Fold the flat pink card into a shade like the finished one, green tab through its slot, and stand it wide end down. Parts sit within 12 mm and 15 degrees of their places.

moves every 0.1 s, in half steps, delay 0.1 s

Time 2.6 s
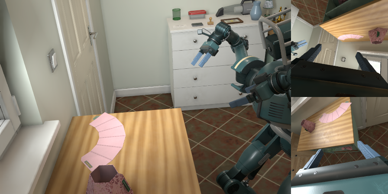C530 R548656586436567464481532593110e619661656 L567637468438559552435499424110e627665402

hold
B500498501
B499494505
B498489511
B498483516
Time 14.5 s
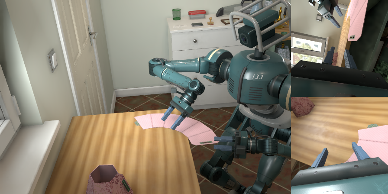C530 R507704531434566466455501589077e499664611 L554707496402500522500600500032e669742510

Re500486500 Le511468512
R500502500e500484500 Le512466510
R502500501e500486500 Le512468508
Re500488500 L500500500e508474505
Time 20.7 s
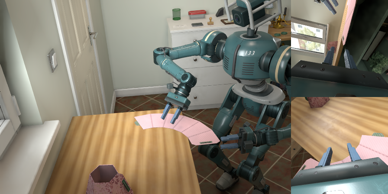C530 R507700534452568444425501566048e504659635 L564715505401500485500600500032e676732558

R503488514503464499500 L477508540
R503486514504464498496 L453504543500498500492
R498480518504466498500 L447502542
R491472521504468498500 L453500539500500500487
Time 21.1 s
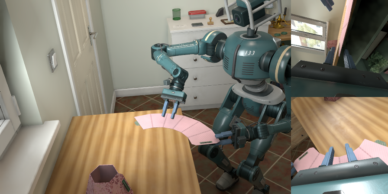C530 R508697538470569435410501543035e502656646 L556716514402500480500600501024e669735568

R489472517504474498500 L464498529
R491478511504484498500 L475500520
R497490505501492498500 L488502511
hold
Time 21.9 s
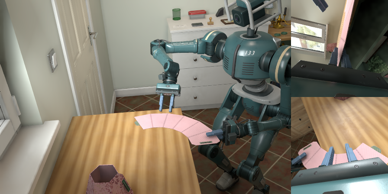C530 R506692540480571432405502530035e502654652 L550716518402500480500600501003e663736572

L500500500
hold
hold
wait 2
R499498502 L500492500
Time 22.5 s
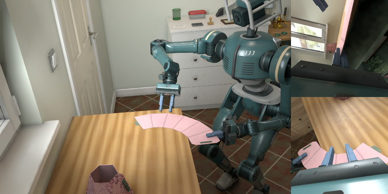C530 R506692540480571432405502530035e502654652 L550716518402500480500600501001e663736572

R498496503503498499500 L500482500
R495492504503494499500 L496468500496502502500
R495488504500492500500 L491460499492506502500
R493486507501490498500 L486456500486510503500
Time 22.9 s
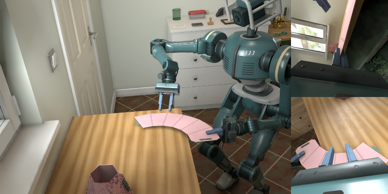C530 R505691541482572433404502527035e502654652 L549711518402499481499600499001e661736572

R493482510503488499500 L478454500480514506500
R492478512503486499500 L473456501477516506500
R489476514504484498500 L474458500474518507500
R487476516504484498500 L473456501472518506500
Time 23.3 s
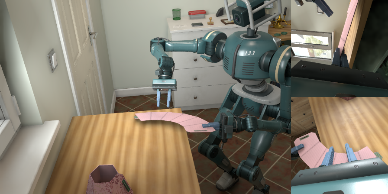C530 R503686544491573433401502516035e502652656 L544699519400492495493598481001e658735556

R489474514503484499500 L473454501472518506500
R490474515503482499500 L473452504474520507500
R487474516504482498500 L475450503473518509500
R489474517504482498500 L473448504471518508500
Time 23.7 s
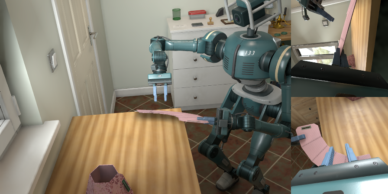C530 R501680547499575433400503504035e502651658 L538690519401487509485592464001e654732544

R490474515503482499500 L473448504471520508500
R490476515503482499500 L472446506471520508500
R490476515502482497500 L473444504473518509500
R490476515502482497500 L474442507473518509500
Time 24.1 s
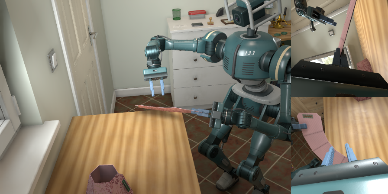C530 R499675550510576435401504490035e502651659 L532678520405486527473581448001e646726532

R490476515501482498500 L476442508471518508500
R490476515503482499500 L476442508474518507500
R490474515503482499500 L476442508474520507500
R490476515501482498500 L476442511473520509500
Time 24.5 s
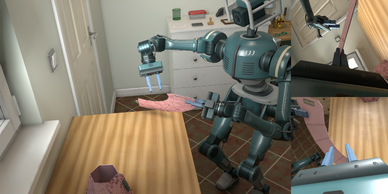C530 R497669554520577439403505476035e502650658 L527665522411487543460567437001e635717522

R490476515501482498500 L476442511473518509500
R492476516502482497500 L476442511473518509500
R493476515502482497500 L476444511473520509500
R492476516501482498500 L476444511474520507500
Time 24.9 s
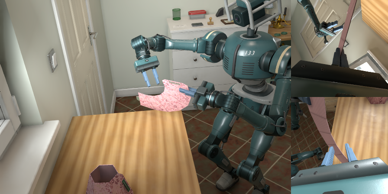C530 R495664557530577443408508462035e502649656 L521652525419493558446549431001e623705516

R492476516501482498500 L477442514474518507500
R493478515501482498500 L477442516473518509500
R491478513502484497500 L479442515473520509500
R494480513502486497500 L479442515474520507500
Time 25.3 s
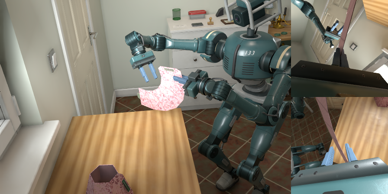C530 R493658561539576449415510449035e503646651 L516638529431503572431529433001e608683512

R495484511499488497500 L479444515476518508500
R496488509498490499500 L481448514478518507500
R497490508501492498500 L482456512480514506500
R497494505501494498500 L487470508485510505500
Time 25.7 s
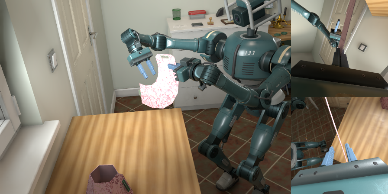C530 R492655563544576452419510442035e503645649 L512628532440512579422515439001e601668514

R498496503500496500500 L494482506492506502500
L496492502
hold
hold
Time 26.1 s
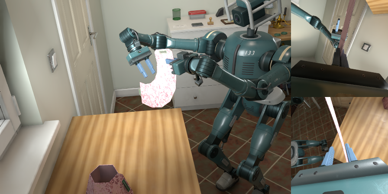C530 R492654564546576453420511440035e503644648 L510624534443516581420510441001e598658516

hold
hold
R504516486497498505500
R511532472495496508488e499510502
R517544466494496506500
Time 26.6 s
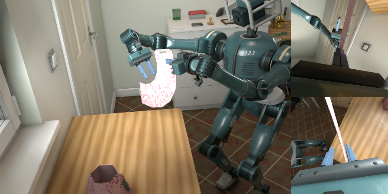C530 R493658561544576452421507439035e503645648 L510624534443516581420510441001e598658516

R523546465495498504479
R522542469
R520532477
R510518488
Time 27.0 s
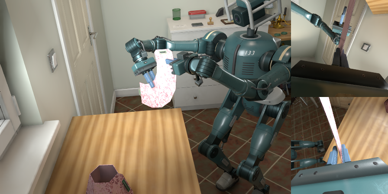C530 R498667554543576451421504438014e503650647 L510624533443516581420510441001e598658516

R502506497
hold
R500500500500500500486
hold
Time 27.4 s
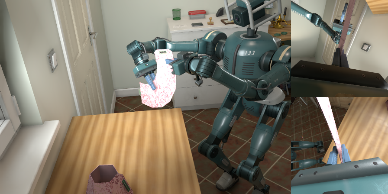C530 R498667554543576451421504438014e503650647 L510624533443516581420510441001e598658516

hold
hold
L500500500499500502500
R500500500502502497500 L499500502495500504500
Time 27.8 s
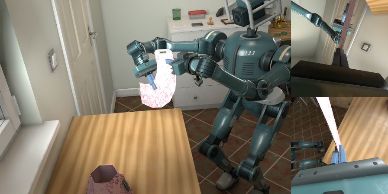C530 R498667554543576451421505438001e503650646 L510624533443516581420510441001e598658516

R500502500504506491500 L501500503490500508500
R501504498505510484500 L500502507482498512500
R501506498510514478500 L499502509476496518500
R502506497512516474500 L498502511471498522500
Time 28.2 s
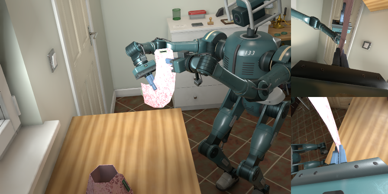C530 R498668553547573451419514443000e503651646 L510624535440519578420498440001e599659515

R502506497510518473500 L498504511470498524500
R502504497511516472500 L499504513470498524500
R500502496511516472500 L499504513470500524500e500512500
R502502494513516473500 L500506512470500524500e500514500
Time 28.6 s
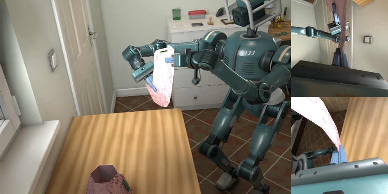C530 R499669553556567451418536456000e503653644 L510625537435524572425470442001e600661514

R502500497513514473500 L499506513470500524500
R502500497510514473500 L500506512470502524500
R502500497512514474500 L500508512470502521500
R500498496513512473500 L500508512470502521500
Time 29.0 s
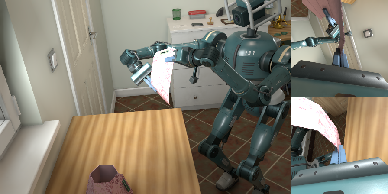C530 R499669552563559450423556469000e503654642 L509626540430527566433445451001e601664514

R502496497513512473500 L500510512470502524500
R502496497513512473500 L500510512470504524500
R502494497511510472500 L498510511470504521500
R500494496512510474500 L498510511470504521500
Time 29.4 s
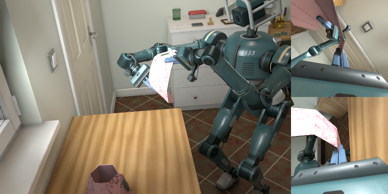C530 R499668551571549449436575483000e504656638 L509629543425529559446422469001e602668513

R499494497512510474500 L500512512469506523500
R501492498513508473500 L500514512470506524500
R501492498513508473500 L501512510471506522500
R501492498512508474500 L501512510470506521500
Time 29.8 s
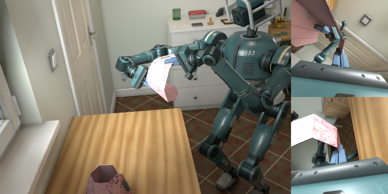C530 R499666550576539448452588495000e504658636 L509631545421528555461409490001e604671512

R500492500512508474500 L500512512470508521500e500516504
R500490500513508473500 L499514509470508521500
R500490500513506473500 L499514509470508521500
R502490501512504474500 L502514508470508521500
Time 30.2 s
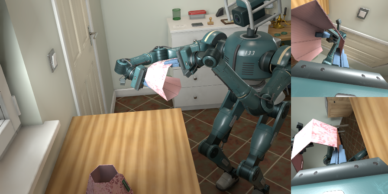C530 R499664550580529447471595507000e504660635 L508634547419527552477404514001e604675512

R501490503512506474500 L502514508471508522500
R501490503514506475500 L500514507473510520500
R499490502512504477500 L500512504474508519500
R499492502508502481500 L501510506480506513500
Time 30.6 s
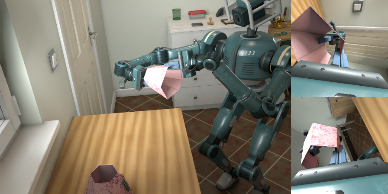C530 R499662550582519446489598517000e504661635 L508637549417524551494407535001e606678512

R499496502505502489500 L502506504487504508500
R499500502501502498500 L501500503497504501500
R496502502495502508500 L500496500505504496500
R493506503488502518500 L498490499511504490500
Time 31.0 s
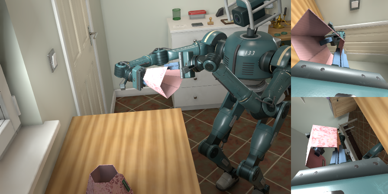C530 R499662550582517445492598519000e504662636 L508637549418524551498408539001e606678512

R492506502484502525500e496490521 L498486499517504485500
R491506503483504530500 L498486499521504483500
R490508505483506530500 L497486501521506483500
R488508504482504531500 L496486500519506481500
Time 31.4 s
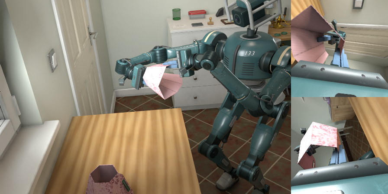C530 R497664551574527439471596507000e503661643 L507635549422526558488404526001e603674513

R489508502484504532500 L497484498520506480500
R491506503484504532500 L498484499520506480500
R490506505484502532500 L498486499517506480500
R488506504487502532500 L498486499516506479500
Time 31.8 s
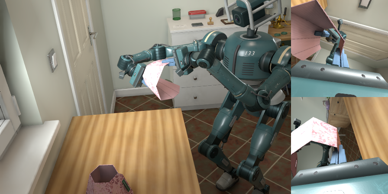C530 R495665551564536432448585497000e502660650 L506631548429528565474404513001e600669515

R489506502487504532500 L498486499516506479500
R488504504487504532500 L498488499516506479500
R488504504488502533500 L497488498515506481500
R489504502490502534500 L498488496513506480500
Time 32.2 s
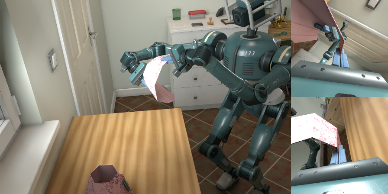C530 R493667552551544426428569491000e502660656 L505629548436530571460408503001e597662517

R491504503490502534500 L498488499513506480500
R490502505491502532500 L498490499511506479500
R491502503490502530500 L497492498510506480500
R493502503493502522500 L497494498507506485500
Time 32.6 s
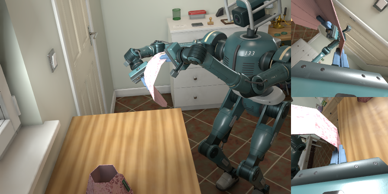C530 R490667552538549422413548489000e502659661 L505626548445532577447415497001e594654521

R496502502497500515535 L498496499504504491500
R497500501
hold
L498500499500498500500
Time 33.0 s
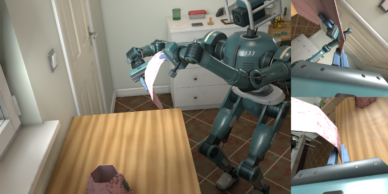C530 R490667553534551421410542488021e502659662 L505626548448533578443418497001e593650522

hold
hold
R501504503
R505516510509496501500
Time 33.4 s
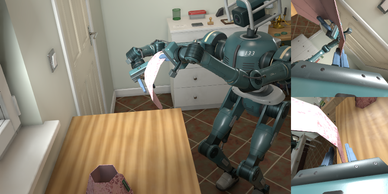C530 R490667553534551421410542488035e502659662 L504626548447533578443418496001e593651522

R510528521519492503500
R512534529526488505500
R512534534527488503500
R510532535527488503500
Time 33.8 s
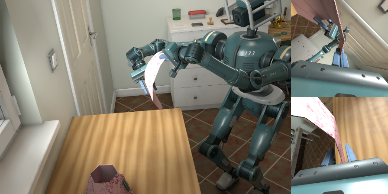C530 R492675559538564434410542488035e502657662 L504626548447533578443418496001e593651522

R508526532524488504500e500484493
R504514519e499486497
R501504506504498500500
hold
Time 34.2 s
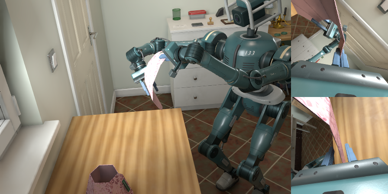C530 R493678563541572443410542488035e502655661 L504626548447533578443418496001e593651522

hold
R498500499499500502478
R498500499498502503465
R498502499
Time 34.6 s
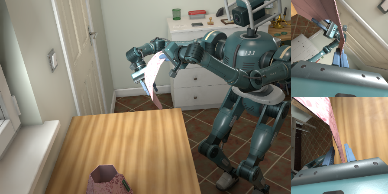C530 R493678563539572443409540488023e502655662 L504626548447533578443418496001e593651522

hold
hold
hold
hold
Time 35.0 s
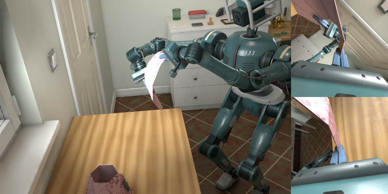C530 R493679563539572442409540489001e502655662 L504626548447533578443418496001e593651522

hold
R499500497499502497500 L502502501498498503500
R497500493501506491500 L504504505495496508500
R496502488503512485500 L507508507489494514500
R494502484501516479500 L511512512485492519500
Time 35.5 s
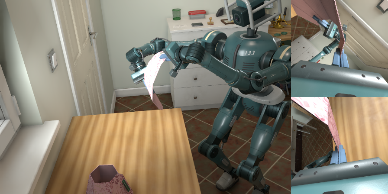C530 R493678562540571442410543490001e502655661 L505626548445533577446416497001e594653521

R494502484502518475500 L513516513483490522500e515554481
R492500483505520474500 L515516514483492522500
R493498481505520474500 L513516513482492524500
R493498481503518473500 L515518514480492523500
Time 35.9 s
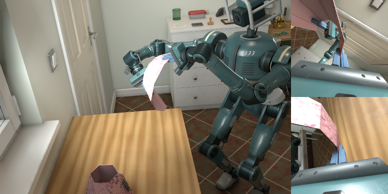C530 R491679559545564438419559503001e502657658 L508629551435532568460409505001e598664516

R493496481503518473500 L512520515480492523500
R492494483505518474500 L512520515481494526500
R495492482505518474500 L513520513482494524500
R495494485505516474500 L511520512481494521500
